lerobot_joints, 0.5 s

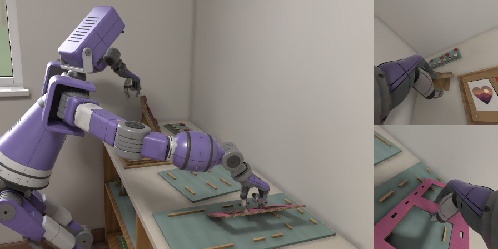R joints 104 70 -84 62 96 -43 -15, 587 -533 68, 1 -5 -100, 100 5 0, 17, tips 16 24 125, 15 70 126, 6 43 68, -10 41 61. L joints 105 96 -53 135 75 -86 59, 397 362 253, 0 0 -100, -94 -34 0, 20, tips 15 -22 124, 15 -72 125, 7 -44 74, -10 -40 66. Torso joints 384. Base. Camera -12 -1449 661, 35 89 -29, 93 -35 4
{"right_j1.pos": 104.4, "right_j2.pos": 69.8, "right_j3.pos": -84.1, "right_j4.pos": 62.1, "right_j5.pos": 95.6, "right_j6.pos": -43.1, "right_j7.pos": -14.8, "right_grip.pos": 18, "right_thumb_x.pos": 15.6, "right_thumb_y.pos": 24.3, "right_thumb_z.pos": 124.6, "right_index_x.pos": 15.1, "right_index_y.pos": 69.7, "right_index_z.pos": 125.8, "right_middle_x.pos": 6.5, "right_middle_y.pos": 43.4, "right_middle_z.pos": 68.5, "right_ring_x.pos": -9.9, "right_ring_y.pos": 41.2, "right_ring_z.pos": 61.2, "left_j1.pos": 105.3, "left_j2.pos": 96.1, "left_j3.pos": -52.7, "left_j4.pos": 135.4, "left_j5.pos": 75.4, "left_j6.pos": -85.8, "left_j7.pos": 58.9, "left_grip.pos": 21, "left_thumb_x.pos": 15.4, "left_thumb_y.pos": -22.2, "left_thumb_z.pos": 124.2, "left_index_x.pos": 15.3, "left_index_y.pos": -71.6, "left_index_z.pos": 125.2, "left_middle_x.pos": 6.6, "left_middle_y.pos": -43.8, "left_middle_z.pos": 73.8, "left_ring_x.pos": -10.1, "left_ring_y.pos": -39.9, "left_ring_z.pos": 65.9, "t1.pos": 384.3, "forward.pos": 0.0, "left.pos": 0.0, "turn_left.pos": 0.0}

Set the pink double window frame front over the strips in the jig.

{"right_j1.pos": 106.2, "right_j2.pos": 75.7, "right_j3.pos": -86.7, "right_j4.pos": 89.0, "right_j5.pos": 85.7, "right_j6.pos": -43.1, "right_j7.pos": -1.9, "right_grip.pos": 9, "right_thumb_x.pos": 15.3, "right_thumb_y.pos": 29.1, "right_thumb_z.pos": 124.8, "right_index_x.pos": 15.0, "right_index_y.pos": 64.5, "right_index_z.pos": 125.9, "right_middle_x.pos": 6.5, "right_middle_y.pos": 43.3, "right_middle_z.pos": 74.4, "right_ring_x.pos": -9.9, "right_ring_y.pos": 40.2, "right_ring_z.pos": 66.2, "left_j1.pos": 105.2, "left_j2.pos": 96.1, "left_j3.pos": -52.8, "left_j4.pos": 135.4, "left_j5.pos": 75.3, "left_j6.pos": -85.7, "left_j7.pos": 58.9, "left_grip.pos": 21, "left_thumb_x.pos": 15.3, "left_thumb_y.pos": -22.5, "left_thumb_z.pos": 124.2, "left_index_x.pos": 15.1, "left_index_y.pos": -72.0, "left_index_z.pos": 125.1, "left_middle_x.pos": 6.6, "left_middle_y.pos": -43.8, "left_middle_z.pos": 73.9, "left_ring_x.pos": -10.0, "left_ring_y.pos": -40.0, "left_ring_z.pos": 65.3, "t1.pos": 384.7, "forward.pos": -0.2, "left.pos": 0.1, "turn_left.pos": 0.0}
